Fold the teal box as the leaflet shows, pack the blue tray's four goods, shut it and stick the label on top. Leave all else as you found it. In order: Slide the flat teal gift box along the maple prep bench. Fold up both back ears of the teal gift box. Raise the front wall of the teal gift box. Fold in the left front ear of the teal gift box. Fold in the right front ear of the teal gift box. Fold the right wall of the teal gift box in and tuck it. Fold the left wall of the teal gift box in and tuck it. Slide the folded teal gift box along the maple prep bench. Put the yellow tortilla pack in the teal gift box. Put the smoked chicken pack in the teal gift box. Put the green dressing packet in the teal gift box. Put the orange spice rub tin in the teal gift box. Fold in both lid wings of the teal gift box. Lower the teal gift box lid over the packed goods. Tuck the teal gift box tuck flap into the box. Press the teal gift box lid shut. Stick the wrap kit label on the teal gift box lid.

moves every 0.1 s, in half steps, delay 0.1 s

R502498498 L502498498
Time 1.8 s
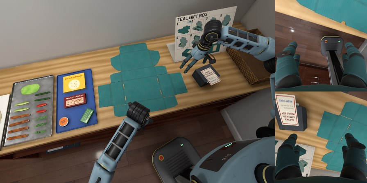C565 R571652365500600500412500452112t519434631i519566631m481566631r481434631e641608335 L495671285500600500588500548112t519566631i519434631m481434631r481566631e461626217

R502494498 L502494498
R502484498e496486500 L502484498e500486502
R502468498e496470500 L500470498e500470502
R502452498e496456500 L500452498e500456502
R502440498e496450500 L502440498e500450504
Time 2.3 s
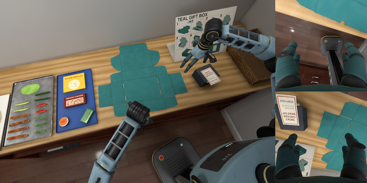C565 R571648365500600500412500452112t519434631i519566631m481566631r481434631e641603335 L495668285500600500588500548112t519566631i519434631m481434631r481566631e461623217

R502442498e496448500 L502440498e500450504
R500446498e496450500 L502446498e500450504
R502450498e496450500 L500450498e500450504
R502452498e496454500 L502452500e500452502
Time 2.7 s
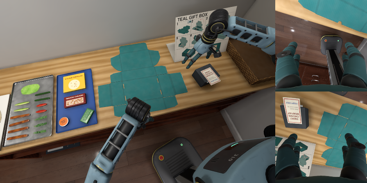C565 R571638365500600500412500452112t519434631i519566631m481566631r481434631e641595335 L495657285500600500588500548112t519566631i519434631m481434631r481566631e461614217

R502454498e498456500 L502454498e500456504
R502456498e498458502 L502456498e500458502
R502450498e496450502 L502450498e500452502
R502444498e496446500 L500444498e500446502
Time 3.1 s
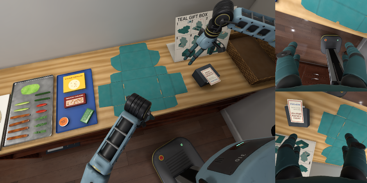C565 R571630365500600500412500452112t519434631i519566631m481566631r481434631e641587335 L495649285500600500588500548112t519566631i519434631m481434631r481566631e461606218

R502448498e496448500 L502448498e500448502
R502450498e496452500 L502452498e500452502
R502458498e498456502 L502458498e500454502
R502466498e498460502 L502466498e500458502
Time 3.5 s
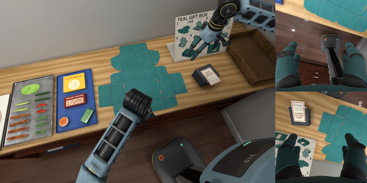C565 R571621365500600500412500452112t519434631i519566631m481566631r481434631e641578335 L495641285500600500588500548112t519566631i519434631m481434631r481566631e461597218

hold
L502492498
hold
hold
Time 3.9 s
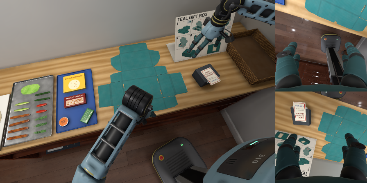C565 R571619365500600500412500452112t519434631i519566631m481566631r481434631e641575335 L495639285500600500588500548112t519566631i519434631m481434631r481566631e461594217

hold
hold
B500501499
B500507495
B501518488
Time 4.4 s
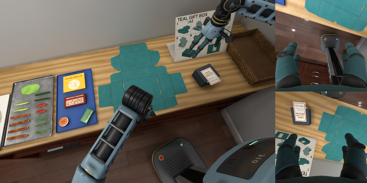C565 R572619365500600500412500452112t519434631i519566631m481566631r481434631e641575334 L495639285500600500588500548112t519566631i519434631m481434631r481566631e460594217

B502531480
B503543472
B503552466
B504559462
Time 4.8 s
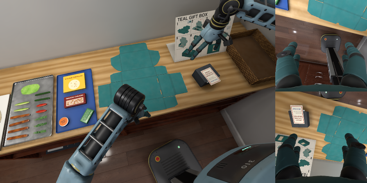C565 R567619359500600500409500459112t519434631i519566631m481566631r481434631e634575324 L485639285500600500591500541112t519566631i519434631m481434631r481566631e445594220

B505562460
B505562460
B504559461
B504554464
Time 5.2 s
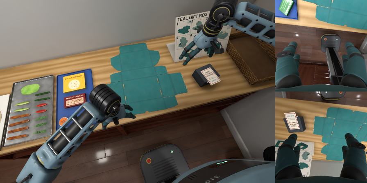C565 R559619351500600500405500469112t519434631i519566631m481566631r481434631e622575308 L468639287500600500595500531112t519566631i519434631m481434631r481566631e422594227

B503546469
B502536476
B501525484
B501512492
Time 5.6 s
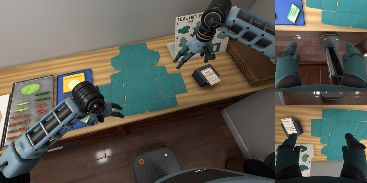C565 R553619346501600500403500476112t519434631i519566631m481566631r481434631e614575298 L458639289500600500597500524112t519566631i519434631m481434631r481566631e409594233

hold
hold
hold
hold
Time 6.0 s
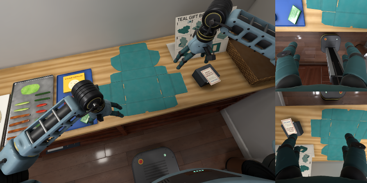C565 R555619346500600500403500477112t519434631i519566631m481566631r481434631e613575298 L460638289500600500597500523112t519566631i519434631m481434631r481566631e408594233

hold
hold
hold
hold
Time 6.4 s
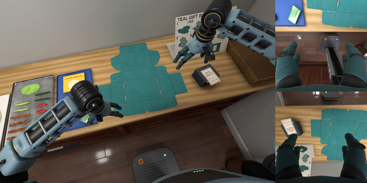C565 R554619346500600500403500477112t519434631i519566631m481566631r481434631e613575298 L458639289500600500597500523112t519566631i519434631m481434631r481566631e408594233

hold
hold
hold
hold
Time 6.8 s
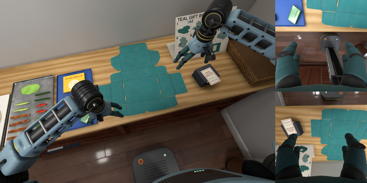C565 R554619346500600500403500477112t519434631i519566631m481566631r481434631e613575298 L459639289500600500597500523112t519566631i519434631m481434631r481566631e408594233

R498516502t500503500i500498500m500498500r500502500 L500500498500454500500t500497501i500503501m500503501r500497501
R496536506t500508503i500488504m500488504r500512504 L502498498500408500500t500492503i500512504m500512504r500488504
R495560512500502500500t500504500i500496500m500496500r500504500 L502498498500372500500t500496500i500505500m500505500r500495500
R493576518t500507502i500488503m500488503r500512503 L502498498500364500500t500493502i500511503m500511503r500489503
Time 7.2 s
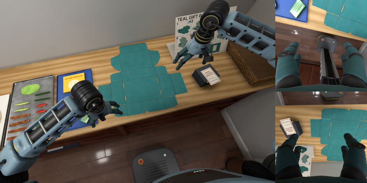C565 R553626347500600500403500477103t519440632i519559633m481559633r481441633e613577299 L459639289500600500574500568103t519560633i519441633m481441633r481559633e408594233

R489592523500504500500t500515502i500475503m500475503r500525503 L500500498500362500500t500484503i500526503m500526503r500474503
R487604525t500502500i500497500m500497500r500503500 L500500498500360500500t500499500i500502500m500502500r500498500
R485612527502504500500t500508501i500488501m500488501r500512501 L500500498500360500500t500493501i500512501m500512501r500488501e502494504
R485616527502504500500t500490497i500516496m500515496r500485496 L502498498500360500500t500506498i500492498m500492498r500508498
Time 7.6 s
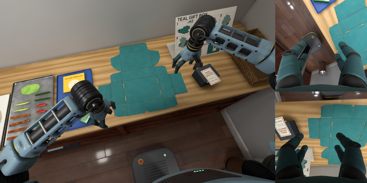C565 R551641351501600499402500479085t519447634i519548635m481548635r481452635e609584301 L459639289500600500511500599086t519554634i519452635m481452635r481548635e408595233

R485614525502504502500i500513496m500513496r500487496 L502498498500360500500t500507497i500487496m500487496r500513496
R487606525502504502500 L502498498498360500500r500514496
R489592521m500507498r500493498 L500500498498360500500
R491576518502502500500 L500500500498366500500
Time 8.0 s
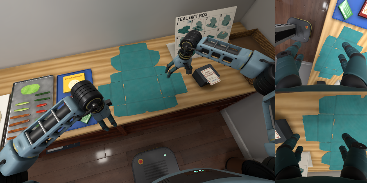C565 R549659356500600499402500481105t519439631i519560631m481560631r481440631e603592303 L459639289500600500435500576104t519560631i519441632m481441632r481559632e408594233

R495558512502502500500i500501500 L501508512500400500500
R496544508 L499516528500438500500
R498526504 L498528548500466500500
L495536564500474502500
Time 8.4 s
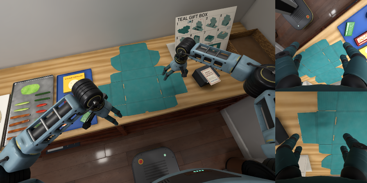C565 R547668358500600500402500482106t519439631i519561631m481561631r481439631e599596304 L458641293500600499408501538106t519561631i519439631m481439631r481561631e409595236

L494546580500474502500e526512553
L492552590502470502500
L493556598502466500500
L493558602502464500500
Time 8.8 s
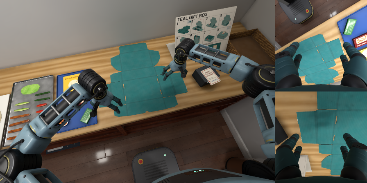C565 R547668358500600500402500482106t519439631i519561631m481561631r481439631e599596304 L457651310500600499402501519106t519561631i519439631m481439631r481561631e414598245

L493560604502464500500
L493560604504464502500
L493556598504466502500
L492550592504468502500
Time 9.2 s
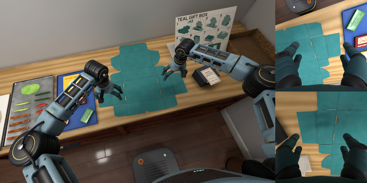C565 R547668359500600500402500482106t519439631i519561631m481561631r481439631e599596304 L455660326501600499400501500106t519561631i519439631m481439631r481561631e424602256

L494544578504472502500
L495538566504478502500
L496530550504482502500
L496520536502488502500
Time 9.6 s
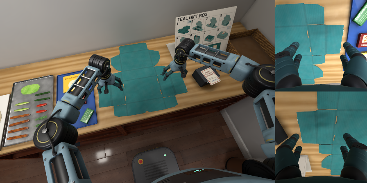C565 R547668359500600500402500482106t519439631i519561631m481561631r481439631e599596304 L454667339500600499401500485106t519561631i519439631m481439631r481561631e434604265

L499512520
L500504508502498500500
hold
L500498498
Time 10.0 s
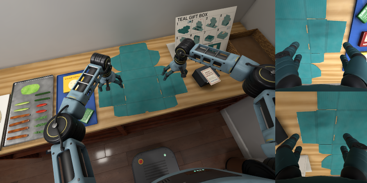C565 R547668359500600500402500482106t519439631i519561631m481561631r481439631e599596304 L454668342500600500402500482106t519561631i519439631m481439631r481561631e437605267

hold
hold
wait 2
R500498494 L502496494
hold
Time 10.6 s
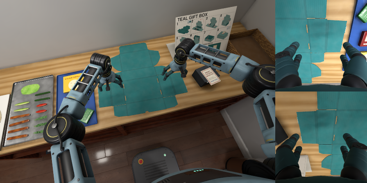C565 R547668358500600500402500482106t519439631i519561631m481561631r481439631e600596304 L454668342500600500402500482106t519561631i519439631m481439631r481561631e437605267

hold
hold
R502498498
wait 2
R502514496 L500516494
R502534492 L500534492
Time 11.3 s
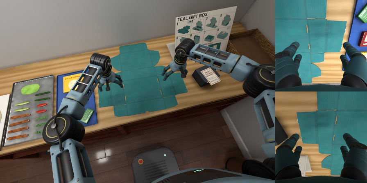C565 R548669358500600500402500482106t519439631i519561631m481561631r481439631e600596304 L454668341500600500402500482106t519561631i519439631m481439631r481561631e437605266

R504556490 L498556490
R504568490 L497568488
R505580488 L495582486
R503588486 L497588486
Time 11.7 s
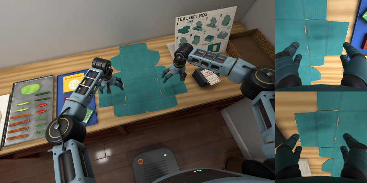C565 R548678357500600500402500482106t519439631i519561631m481561631r481439631e599601304 L454678340500600500402500482106t519561631i519439631m481439631r481561631e438609266

R505588486 L497586486
R505580486 L497578486
R504566490 L497566488
R502554492 L498554490
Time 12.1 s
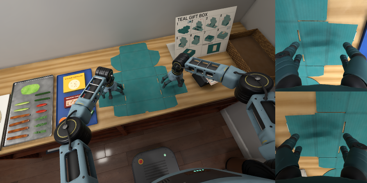C565 R549692355500600500402500482106t519439631i519561631m481561631r481439631e596608303 L453692338500600500402500482106t519561631i519439631m481439631r481561631e441615265

R502540496 L498540494
R502530494 L502530494
R503516486 L503518484
R507508472 L509508470
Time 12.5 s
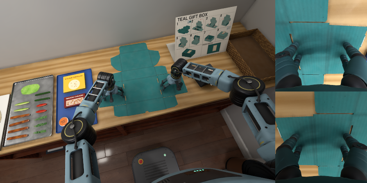C565 R549699355500600500402500482106t519439631i519561631m481561631r481439631e594611302 L453699338500600500402500482106t519561631i519439631m481439631r481561631e444618266

R512506457 L512506451500498500500
R514506447500498500500 L515506439
R515506441e544486496 L517506431498496500500
R517506435498496500500 L519506425
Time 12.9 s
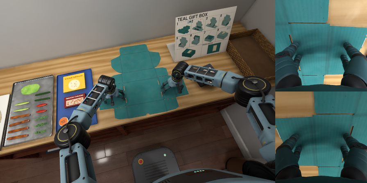C565 R550699349500600501402500481107t518438631i519562631m481561631r481438631e602609301 L455699331500600501402500482107t518562631i519438631m481439631r481561631e434618260

R519506431i500499500 L520506419498496500500i500501501
R519506429498496500500 L520506417t501499501m500501501r500499501
R519506427t501501500r500501500 L520506415498496500500
R519506427498496500500 L522506415t501498501i500502501e460492460
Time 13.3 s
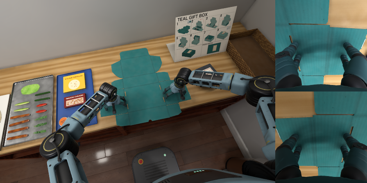C565 R553699337500600501402500479107t518438631i519562631m481561631r481438631e610606300 L458699317500600501402500479108t519562631i519438631m481438631r481562631e426618252

R521506427t501502501 L522506417498496500500e466494464
R519506429r500502501 L520506419
R519506435498498500500t500502501i500498501 L518506423498496498500i500503500m500502500
R517506439 L517506429
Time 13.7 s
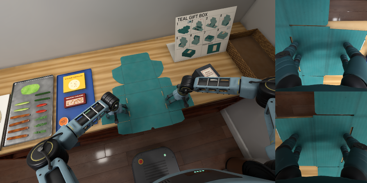C565 R556699326500600501403500478107t519438631i519562631m481561631r481438631e616605297 L462699304500600501403500478107t519562631i519438631m481438631r481562631e420617245

R516506447498496500500r500502501 L515506437
R512506453t500502501 L514506447498498500500i500502501
R508506468m500499500 L508506464t500497500i500502501
Rt500503501r500502500 Lr500498500
